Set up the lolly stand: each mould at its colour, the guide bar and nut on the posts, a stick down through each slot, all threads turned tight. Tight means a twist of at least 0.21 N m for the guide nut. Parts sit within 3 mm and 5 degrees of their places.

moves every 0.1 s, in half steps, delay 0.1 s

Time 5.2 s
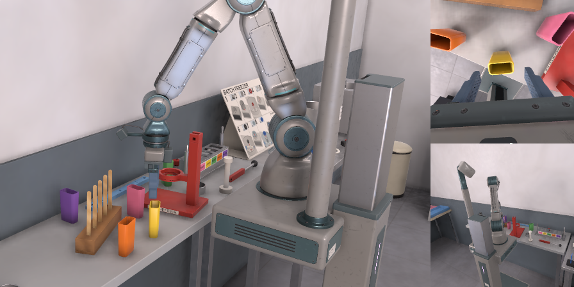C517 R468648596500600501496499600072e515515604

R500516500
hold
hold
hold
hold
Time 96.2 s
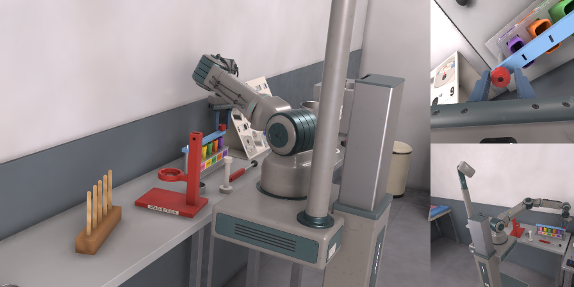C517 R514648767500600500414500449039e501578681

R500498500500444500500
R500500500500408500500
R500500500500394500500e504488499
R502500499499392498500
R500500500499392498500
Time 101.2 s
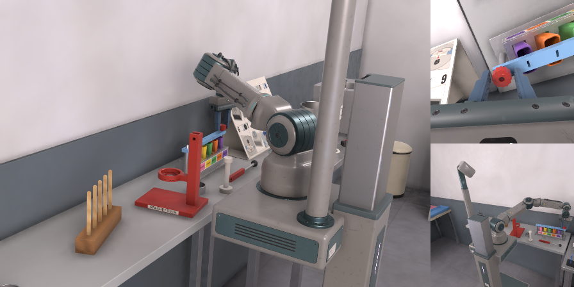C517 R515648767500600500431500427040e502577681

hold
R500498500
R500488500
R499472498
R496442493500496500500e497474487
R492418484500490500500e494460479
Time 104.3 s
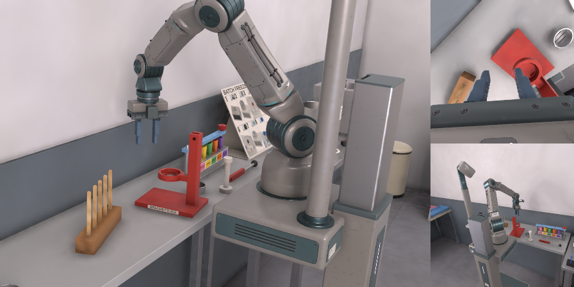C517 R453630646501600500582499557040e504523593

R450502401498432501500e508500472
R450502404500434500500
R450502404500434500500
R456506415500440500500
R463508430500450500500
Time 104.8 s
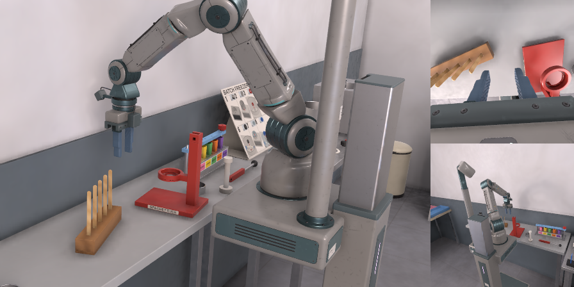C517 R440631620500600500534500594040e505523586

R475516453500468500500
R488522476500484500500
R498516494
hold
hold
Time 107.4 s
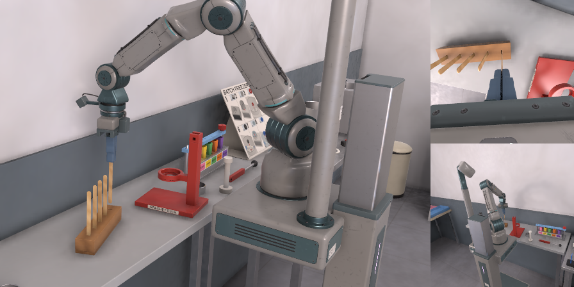C517 R437629612499600500515500599001e507523586

R543424587502506499500
R553454606502506499500e535476539
R558476612499508498500e520484538
R558490615500508500500e512490540
R558496618500506500500e505494540
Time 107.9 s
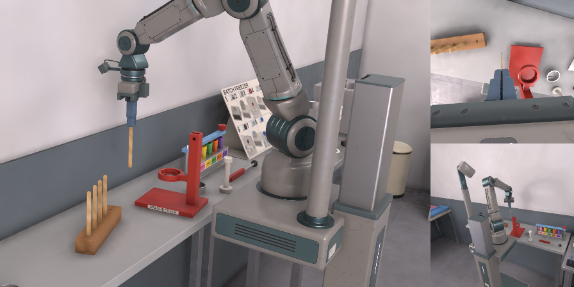C517 R450611637500600499521501598001e518514598

R561496618500506500500
R559496617502508499500
R559494617502508499500
R559494617500508500500
R559496617500506500500e477512545
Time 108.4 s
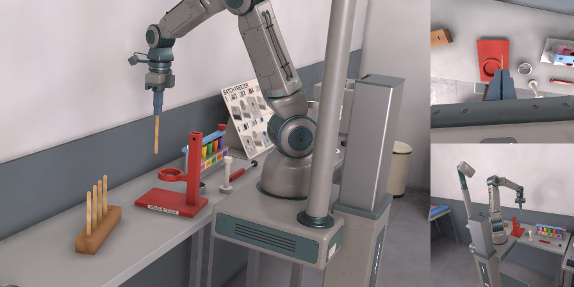C517 R465610668500600499527501596001e517514610

R559496617502506499500e471518547
R557494616502508499500e472520554
R559494617500508500500e475524564
R559496617500508500500e476526569
R558496615500506500500e478530575
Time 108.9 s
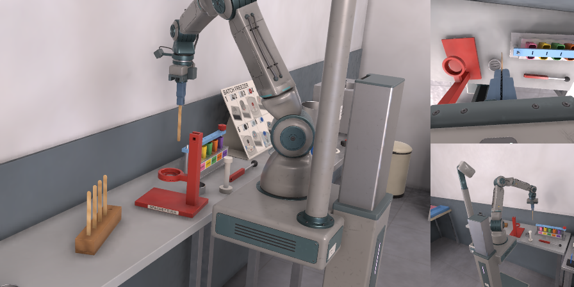C517 R481609700500600499533501594001e510520626

R558494615502506499500
R559496617502508499500
R559496617500508500500
R558496615500506500500
R558496615500506500500e509556596
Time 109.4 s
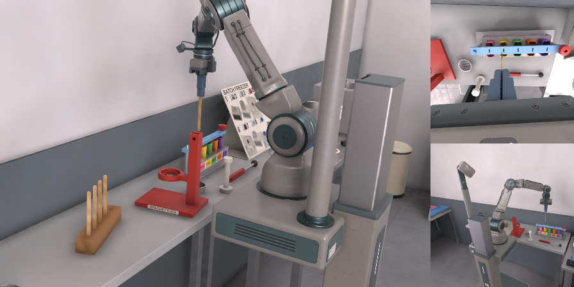C517 R496607731500600499539501592001e509531649

R558496615503508500500e514562599
R550512602503508500500
R537538573
R521550542500502500500
R507542518
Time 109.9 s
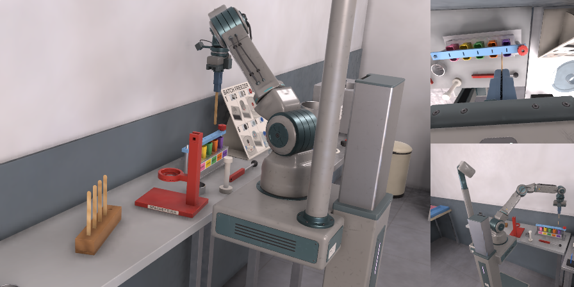C517 R508612756500600499544501590001e513545670

R501526504
hold
hold
hold
hold
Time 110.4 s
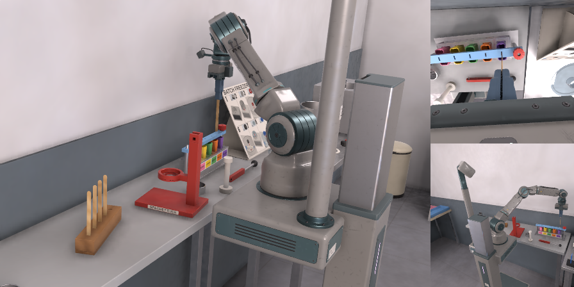C517 R509617757500600499544501590001e512546671

R499500498
R500502497
R500504497502500499500
R500506497
R499506498
R500508500
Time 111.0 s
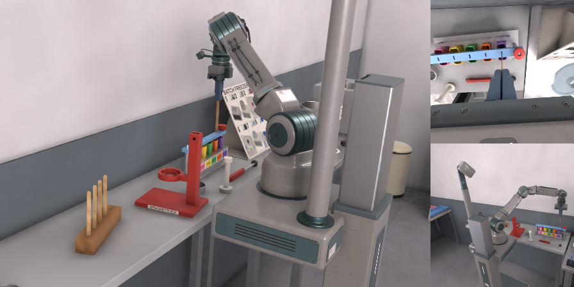C517 R509618756500600500544500590001e512546670

R500508500
R500508500
hold
hold
hold
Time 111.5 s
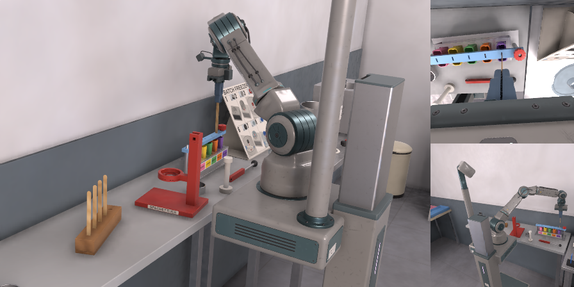C517 R509619757500600500544500590001e511546670

R500512500
R500526500
R500548500
R502562499
R502568499e485524507
R499566498e484526508
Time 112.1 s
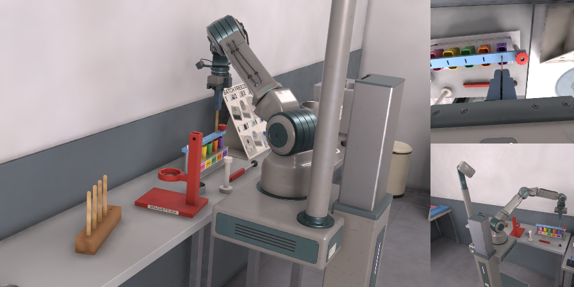C517 R509630756500600500545500590001e509550672

R499556498
R500542500
R502528499
R500518500
R500508500
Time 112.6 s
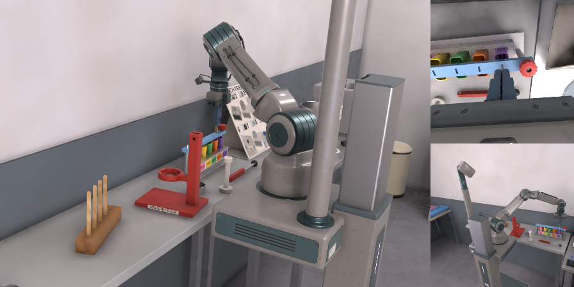C517 R509642756500600500545500590001e508554674

hold
hold
R500500500500500500529
hold
hold
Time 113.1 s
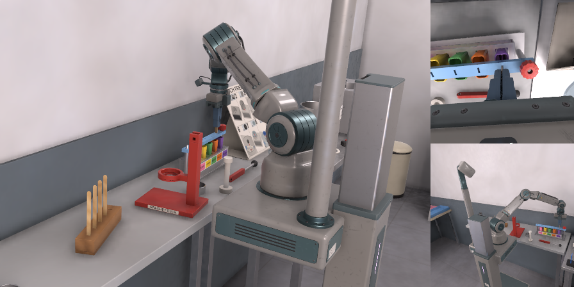C517 R509643756500600500545500590015e508554674

hold
R500492500
R500478500
R500450497
R498420491
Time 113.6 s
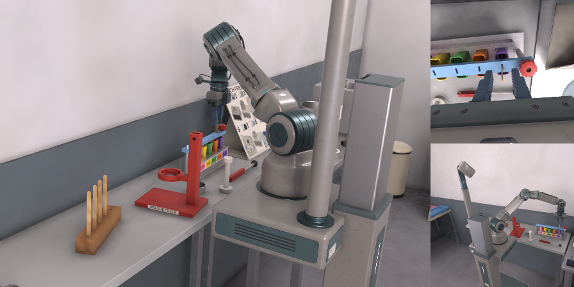C517 R509638756500600500545500590030e508552673

R486408470501498502500
R468420436500496500500e485438432
R454446406500494500500e475436412
R446478389500494500500
R445498385500494500500
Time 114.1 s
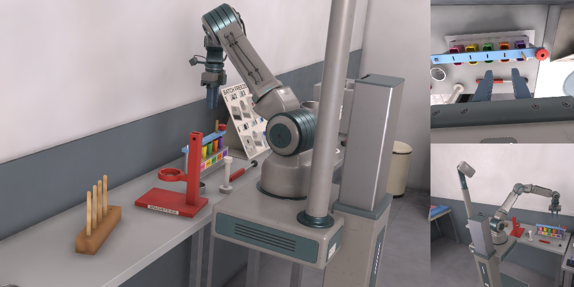C517 R500621738500600501541499591030e506536654

R445504382499494498500
R442504382497494500500e493458410
R442504382498492501500e499462413
R443504384500492500500e506466415
R443504384500494500500e511468419
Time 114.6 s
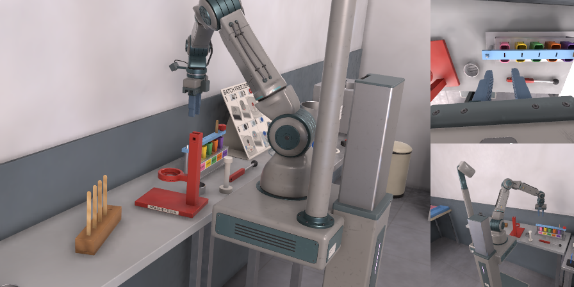C517 R487622710500600501536500593030e504526635

R443504384500494500500e513472425
R442504382497494500500e517476429
R442504382497492500500e518480434
R443504384498492501500e518484436
R443504384500494500500
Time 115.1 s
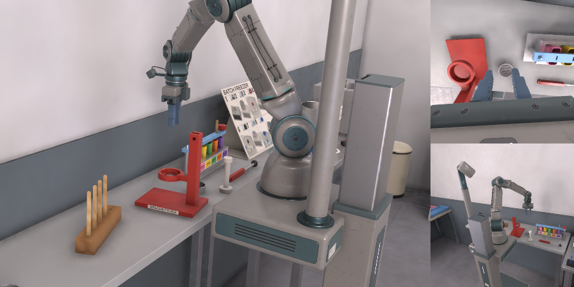C517 R472623678500600500530500595030e508519615

R442504382500494500500
R442504382500492500500
R443504384498492501500
R442504382498494501500e503502451
R442504382498494501500e498508447
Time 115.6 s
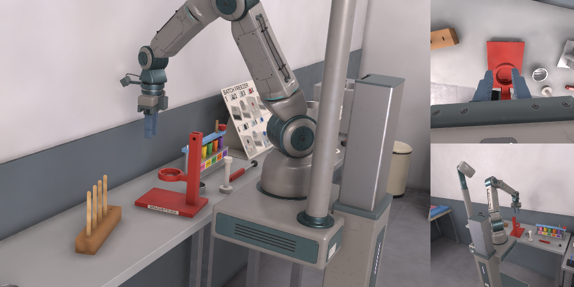C517 R458624647500600500524500597030e512517600

R442504382500494500500
R443504384500492500500
R443504384498492501500
R442504382498494501500
R451516396500494500500e478526451
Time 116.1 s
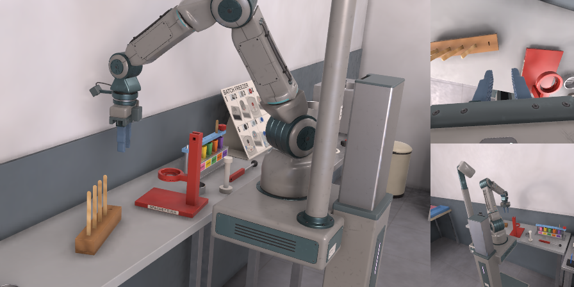C517 R443625616500600500518500598030e511519587

R463536420e472532456
R475546451498496501500e472528472
R488538479
R499524496
hold
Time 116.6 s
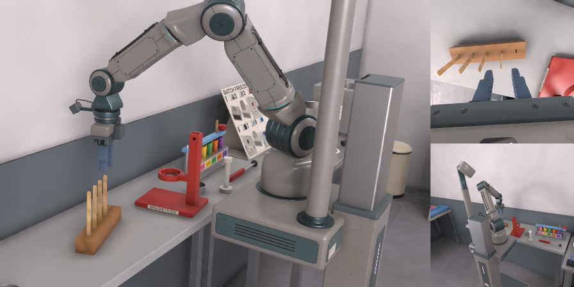C517 R436634601500600500515500599030e505526578

hold
hold
hold
R500510500500500500486
R500520500
R500532500
